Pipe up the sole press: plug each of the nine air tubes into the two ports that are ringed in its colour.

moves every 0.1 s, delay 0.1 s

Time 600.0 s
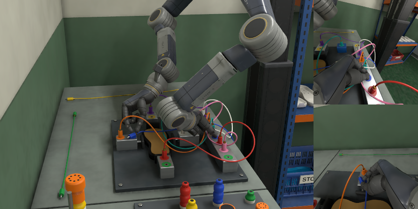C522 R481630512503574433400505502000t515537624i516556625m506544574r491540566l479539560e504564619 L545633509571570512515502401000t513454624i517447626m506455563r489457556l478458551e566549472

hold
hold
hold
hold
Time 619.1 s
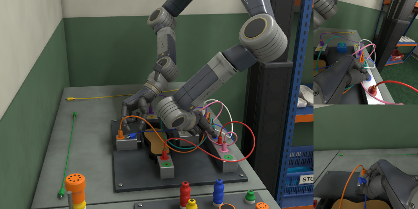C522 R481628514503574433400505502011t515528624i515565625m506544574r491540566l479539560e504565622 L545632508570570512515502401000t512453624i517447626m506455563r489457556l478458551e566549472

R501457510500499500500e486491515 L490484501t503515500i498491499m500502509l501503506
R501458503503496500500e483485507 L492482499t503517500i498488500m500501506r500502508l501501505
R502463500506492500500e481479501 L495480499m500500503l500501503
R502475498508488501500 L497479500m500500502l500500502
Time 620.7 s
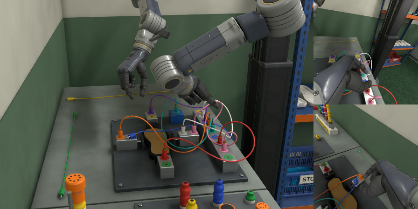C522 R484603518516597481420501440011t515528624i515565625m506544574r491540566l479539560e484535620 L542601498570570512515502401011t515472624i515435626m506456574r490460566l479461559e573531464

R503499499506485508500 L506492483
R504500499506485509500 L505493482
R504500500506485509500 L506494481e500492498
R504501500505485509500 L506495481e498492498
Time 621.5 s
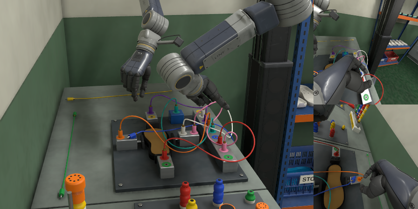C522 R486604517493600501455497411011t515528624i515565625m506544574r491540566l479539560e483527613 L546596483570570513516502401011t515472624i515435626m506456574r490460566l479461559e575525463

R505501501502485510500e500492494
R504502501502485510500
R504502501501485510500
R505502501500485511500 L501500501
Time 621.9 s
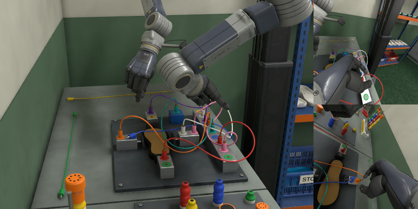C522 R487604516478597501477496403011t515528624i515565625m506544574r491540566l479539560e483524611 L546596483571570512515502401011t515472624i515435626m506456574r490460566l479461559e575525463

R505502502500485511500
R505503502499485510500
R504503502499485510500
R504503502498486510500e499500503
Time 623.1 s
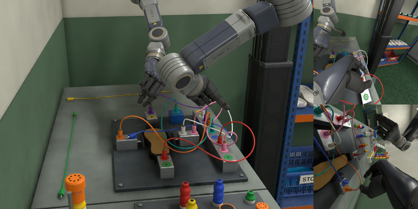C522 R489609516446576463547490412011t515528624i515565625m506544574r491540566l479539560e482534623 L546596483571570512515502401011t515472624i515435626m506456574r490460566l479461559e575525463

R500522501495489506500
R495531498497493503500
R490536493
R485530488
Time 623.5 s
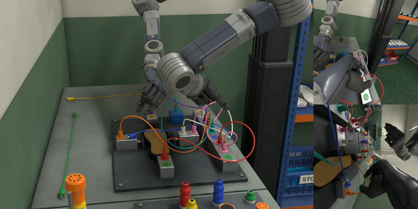C522 R489618515447568449561489422011t515528624i515565625m506544574r491540566l479539560e489550630 L546596483571570512515502401011t515472624i515435626m506456574r490460566l479461559e575525463

R482519486
R487509491
hold
hold
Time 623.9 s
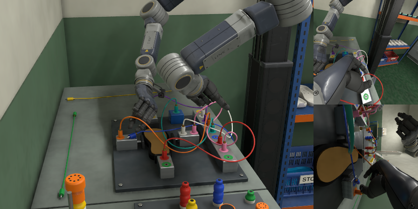C522 R482628510447568449561489422011t515528624i515565625m506544574r491540566l479539560e497558624 L546596482571570512515502401011t515472624i515435626m506456574r490460566l479461559e575525463

hold
hold
hold
hold
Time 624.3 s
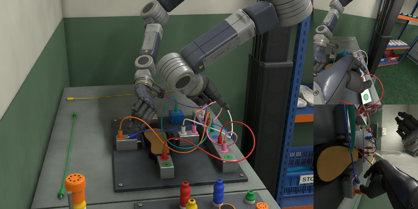C522 R482628510447568449561489422011t515528624i515565625m506544574r491540566l479539560e497558624 L546596483571570512515502401011t515472624i515435626m506456574r490460566l479461559e575525463

hold
hold
R500505502500499501500t500502500i500498500
R500512502500498501500t500503499i500496499m500500499l500500499 L502499501
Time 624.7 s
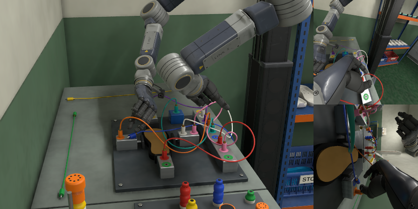C522 R482628510447568449561489422011t515528624i515565625m506544574r491540566l479539560e497558624 L546596483571570512515502401011t515472624i515435626m506456574r490460566l479461559e575525463

R500514502t500502500i500498500m499500500
R501512502t500502500i500498500m500500499
R501507501t500500501i500501501m500500501
Rt501501500i500497499m501500500
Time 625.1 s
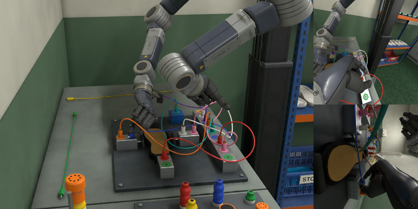C522 R482633510448568448563490423008t514530624i515562625m506544574r491540566l479539559e501562623 L546596482571570512515502401011t515472624i515435626m506456574r490460566l479461559e575525463

Rt503499501i500501500m500500501l500500501
hold
Rt504498501
Rt504502501i500498500
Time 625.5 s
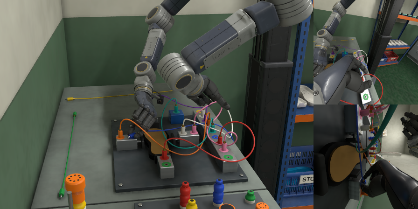C522 R482633510447567448563490423007t512531624i516562625m506544574r491540566l479539560e502563622 L546596483571570512515502401011t515472624i515435626m506456574r490460566l479461559e575525463

Rt503504500i500496500
Ri500496500
Rt503505500i500496500
Rt503501500i500499500
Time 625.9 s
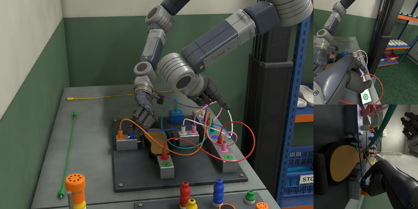C522 R482633510447567448563490423004t512533624i516560625m506544575r491540566l479539560e502563622 L546596483571570512515502401011t515472624i515435626m506456574r490460566l479461559e575525463

Rt504507498i501493498m500500499r500500499l500500499
Rt504514496i502486495m500500497r500500497l500500497
Rt505518494i503482493l501500497
Rm500500497r500500497
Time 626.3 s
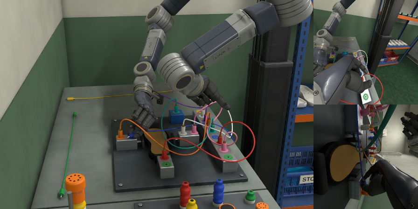C522 R481634510447567448563490423002t512535624i516559625m506544574r491540565l479539559e502563622 L546596482571570512515502401011t515472624i515435626m506456574r490460566l479461559e575525463

R501500502m500500497r500500497l501501497
R501499502m500500497
R502497502m500500497r500500497
R502495502m500500497r499500497l500500498
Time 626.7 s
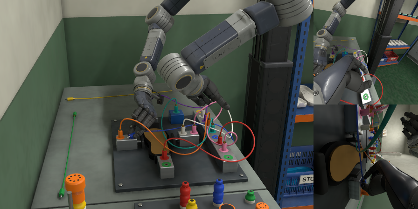C522 R482634510447568448563490423001t512536624i516558625m506544570r491540561l479540555e502563623 L546596482571570512515502401011t515472624i515435626m506456574r490460566l479461559e575525463

R503490503t503511497i502488496m500500497l500500498
R506486505t502507498i501493498m500500497r500501497l500500498
R509482507m500500497l500501498
R510481508
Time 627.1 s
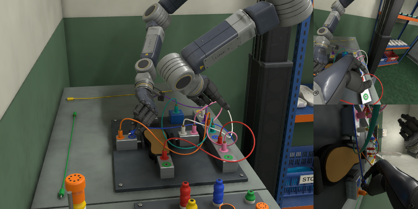C522 R483630511448568448563490423001t513535624i516559625m507544566r490540558l479540553e499560625 L546596482571570512515502401011t515472624i515435626m506456574r490460566l479461559e575525463

R507488507m500501498r499502500
hold
R501499501
hold
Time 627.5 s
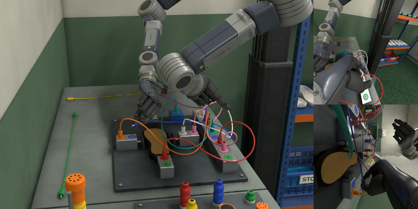C522 R485625513447568448563490423002t514535624i516559626m507545564r490542557l479541552e494556628 L546596483571570512515502401011t515472624i515435626m506456574r490460566l479461559e575525463

R501497502t502508498i502491497r500501499l500501500
R503484508497499503500t502509498
R504469514493498507500
R505461518492498510500i501491497
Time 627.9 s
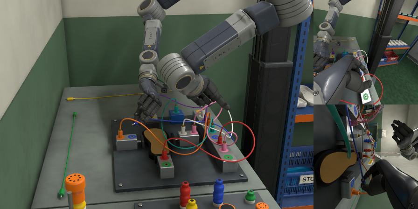C522 R486622514447566447563490423002t514535624i516559625m507545564r490543557l478541551e493556631 L546596482571570512515502401011t515472624i515435626m506456574r490460566l479461559e575525463

R505459517492498510500t501511496i501489496m500500499r500500499
R505459514491497511500t502513496i502487496l500500499
R505461512490496511500t502515495i502485495
R505461510489497512500t502516494i502483493
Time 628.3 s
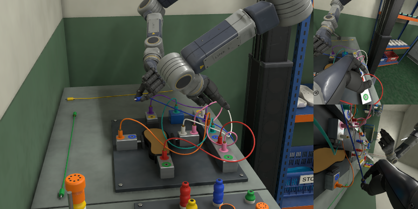C522 R487604521440550437568490427002t514535624i516559625m507545563r490543556l478542551e494557645 L546596483571570512515502401011t515472624i515435626m506456574r490460566l479461559e575525463

R505462508489497512500t503518493i503481492
R504465507489496512500t503519493i504480492
R503467507488496512500
R503467506488496512500i501481492
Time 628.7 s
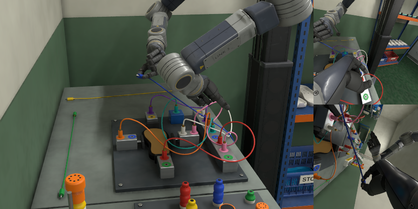C522 R489587524437528427573490433001t514536624i518558626m507545563r490543556l478542551e502563655 L546596482571570512515502401011t515472624i515435626m506456574r490460566l479461559e575525463

R503465505488496512500
R503463503488495511500e527518498
R503461502488494510500t505513496i501486495
R503461502489494509500t504508498i501492497
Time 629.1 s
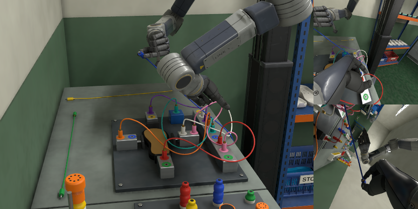C522 R490571525439503420579492439001t512536624i516558625m507545563r490543556l478542551e515572657 L546596483571570512515502401011t515472624i515435626m506456574r490460566l479461559e575525463

R502461502490494508500
R502463502491494507500t503511497i502489496
R502467502493494505500t502513496i502487496
R502480502496496503500t501515495i502485495
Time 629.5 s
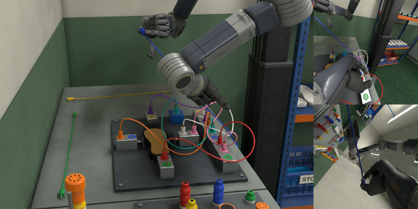C522 R491552525449482416586494449002t515535624i516559625m507545563r490543556l478542551e515573655 L546596482571570512515502401011t515472624i515435626m506456574r490460566l479461559e575525463

R501493502t502517494i503483493
R501499501t502518493i504481492
Rt502519493
hold
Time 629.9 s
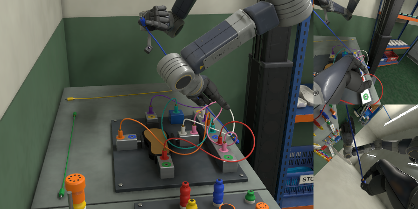C522 R491548526451479415587494451001t514535624i517558625m507545563r490543556l478542551e514573655 L546596482571570512515502401011t515472624i515435626m506456574r490460566l479461559e575525463

Rt503519493i500481492
hold
hold
hold
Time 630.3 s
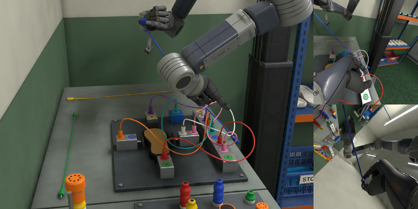C522 R491548525451479415587494451001t512536624i516558625m507545563r490543556l478542551e514573654 L546596482571570512515502401011t515472624i515435626m506456574r490460566l479461559e575525463

hold
Rt506519493
R503495503499499500500
R512479510498494501500
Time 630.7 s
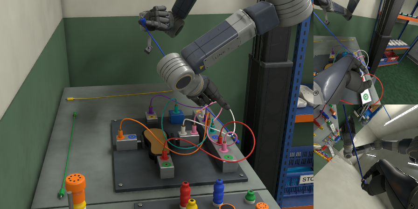C522 R491548525451479415587494451001t513536624i516558625m507545563r490543556l478542551e514573654 L546596482571570512515502401011t515472624i515435626m506456574r490460566l479461559e575525463

R520464516498489501500
R524458518498486501500t503516495i503484494
R527458518498484501500t502514495i502486495
R530459518497484501500t502512496i502488496
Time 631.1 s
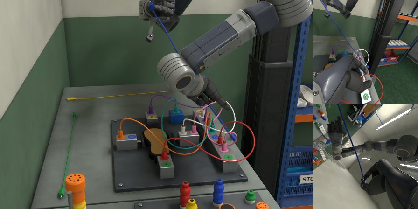C522 R498536530464477410593494464001t515535624i516558625m507545563r490543556l478542551e508567659 L546596482571570512515502401011t515472624i515435626m506456574r490460566l479461559e575525463

R532460517497484501500t502515495i502486495
R531460515498485501500t502517494i503484493
R527459512499486501500t502518493i503482492
R518459507500488500500t503519493i504481492
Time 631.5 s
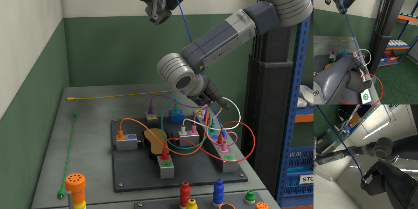C522 R512518537486474404599494487001t514535624i516558625m507545563r490543556l478542551e499559661 L546596482571570512515502401011t515472624i515435626m506456574r490460566l479461559e575525463

R508460503500490500500
R502460502500493500500
R500459501501495500500
R501459500501497500500
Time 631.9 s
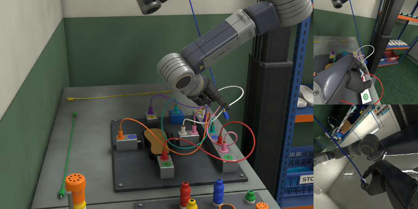C522 R517500539501475403600494503000t514536624i520558625m507545563r490543556l478542551e488546656 L546596482571570512515502401011t515472624i515435626m506456574r490460566l479461559e575525463

R502461499501498500500
R502467499502499499500
R498476497502501499500
R484487493501505500500t506518494i499481492
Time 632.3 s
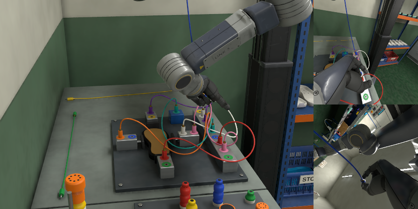C522 R518484538505478403600494506000t513536624i521558625m507545563r490543556l478542551e481532652 L546596482571570512515502401011t515472624i515435626m506456574r490460566l479461559e575525463

R470496490501509500500
R464500489501511500500
R463501489501511500500t507516495i500483494
R464500489502511500500t506510497i498489496
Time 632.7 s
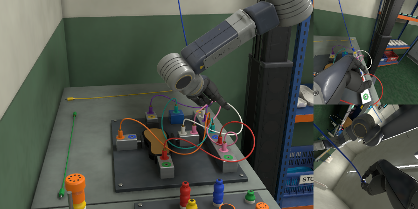C522 R506481533494480402600493495000t513536624i519558625m507545563r490543556l478542551e479527651 L546596482571570512515502401011t515472624i515435626m506456574r490460566l479461559e575525463

R464500488502511500500t505508498i498491497
R464500488501511500500
R464501488501511499500t500509497i501492497
R464502489502511499500
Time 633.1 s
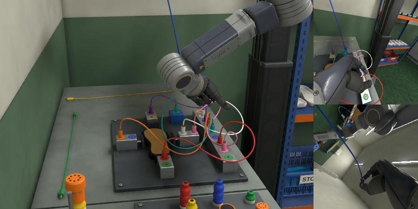C522 R489481527478483404597493479002t518535625i516558626m507545563r490543556l478542551e478523650 L546596482571570512515502401011t515472624i515435626m506456574r490460566l479461559e575525463

R464502489502511499500
R465502488502511499500t499510497i501490497
R465503488501511500500t499508497i501491497
R464504488501511500500
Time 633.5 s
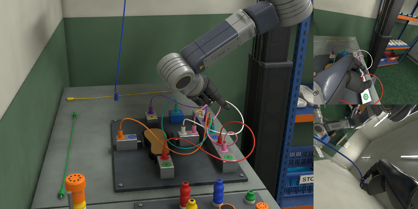C522 R472483521462486409593493463002t517535624i516559625m507545563r490543556l478542551e477519647 L546596482571570512515502401011t515472624i515435626m506456574r490460566l479461559e576525463

R464505488502511499500
R464505488502511499500t500510497i501490497
R464506488501511499500t500512496i502488496
R465508488501510499500t501514496i503486495
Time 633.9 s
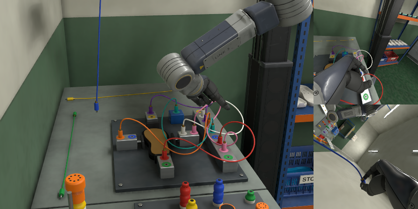C522 R455485515448488416585493448002t516535624i516559625m507545563r490543556l478542551e476516642 L546596482571570512515502401011t515472624i515435626m506456574r490460566l479461559e576525463

R468512489501511499500t501512497i502488496
R483525493502511498500t501514496i502486495
R497539496503512497500t501515495i502484494
R503547499501513498500t501513495i502486495 L501499502
